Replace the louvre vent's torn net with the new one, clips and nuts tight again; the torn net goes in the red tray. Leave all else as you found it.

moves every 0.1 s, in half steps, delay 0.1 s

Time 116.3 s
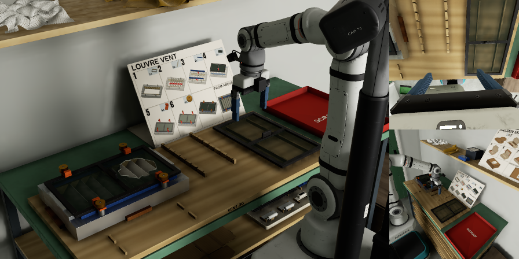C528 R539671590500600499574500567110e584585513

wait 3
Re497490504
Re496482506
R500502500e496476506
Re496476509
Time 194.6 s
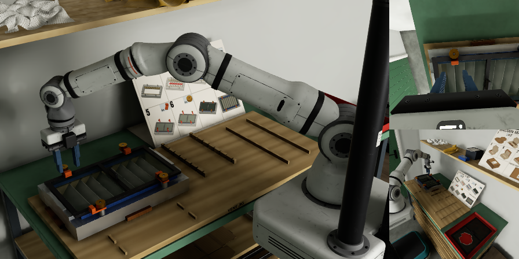C528 R411692546499600500570500571040e497600528

R578504371501390497500
R572508381499392498500
R555514409499394498500
R537520441499400498500
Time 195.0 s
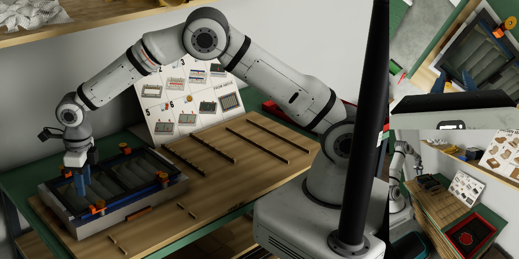C528 R427692520500600500500500600040e506583515

R519528470499412498500
R506532490500430500500
R500528500500460500500
R500522500
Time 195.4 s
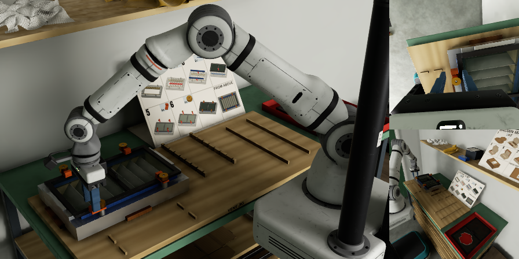C528 R432697511500600500441500581040e507582511

R500512500500498500500
hold
hold
hold
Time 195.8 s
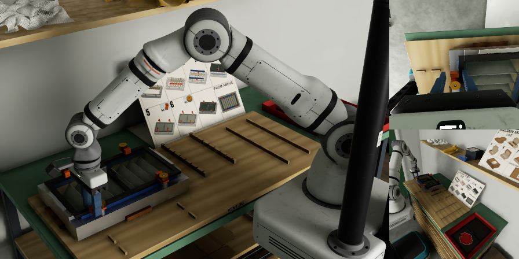C528 R432700511500600500436500577040e505583511

R500498500500500500476
hold
hold
hold
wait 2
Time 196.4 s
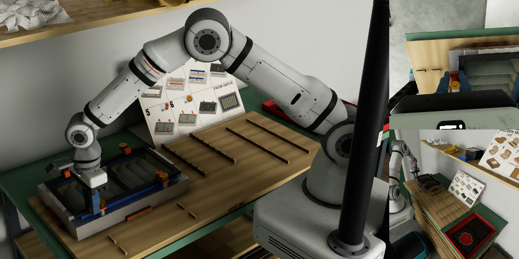C528 R432700511500600500436500576020e506583511

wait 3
R501496502498500501500
R501496502498508501500
R497496504498520501500
R496496506500542500500
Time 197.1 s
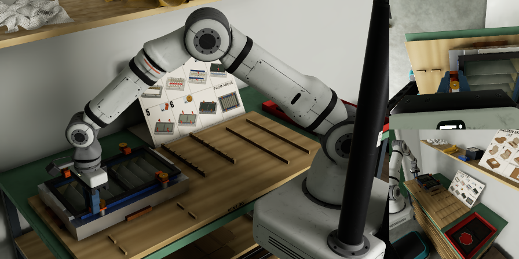C528 R432700512499600499437500578019e506583511

R493498513500568500500
R494500519500592500500
R497500521500606500500
R503502523499614498500
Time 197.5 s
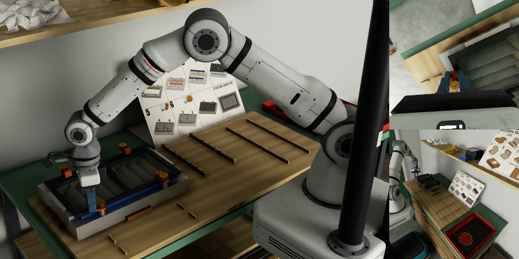C528 R431700514499600499477500597019e505584512

R506502521499618498500
R508502521500612500500
R514502518500600500500
R511502512500572500500
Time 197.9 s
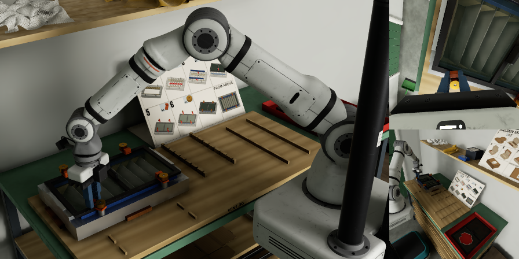C528 R431700519500600500555500584019e505584515

R505502506500536500500
hold
hold
R502500499500498500521
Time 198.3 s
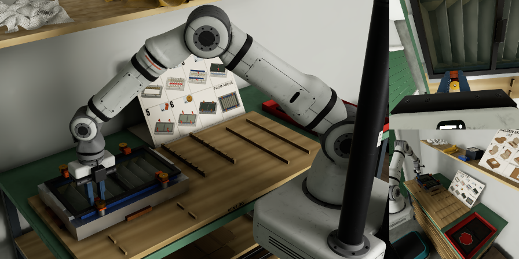C528 R433700520500600500579500561019e506583515

hold
hold
hold
hold
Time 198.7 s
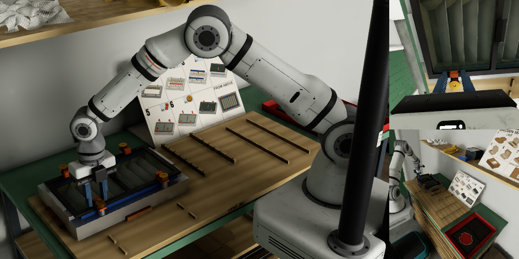C528 R433700520500600500579500562037e506583515

hold
R501500497
R506498490500490500500
R511494481500476500500
R517492476500450500500
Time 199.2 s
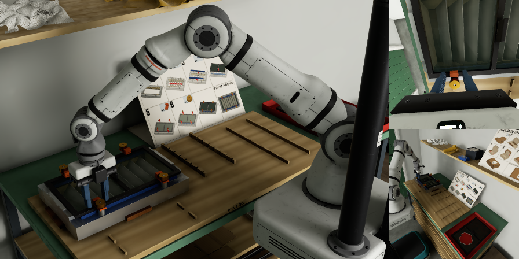C528 R433700519500600500577500564040e506582515

R520492478500424500500
R519496488502406499500
R513498495502406499500
R506500499500438500500
